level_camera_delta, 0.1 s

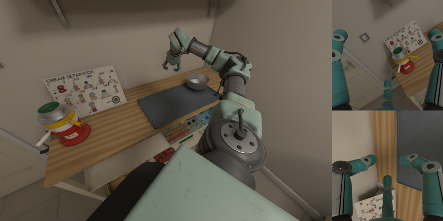R 35 317 730, -9 79 61, -14 60 -79, 46, tips 0 -31 147, 27 16 147, -27 15 147. L -442 99 29, -26 9 96, 96 -3 26, 142, tips 0 82 147, 71 -41 147, -71 -41 147. Base. Head -52 45. Camera 617, 0 71 70, 100 0 0

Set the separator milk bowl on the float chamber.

R536508509499503496499t500500500i500500500m501500500 L500500500 B500500500 E500500
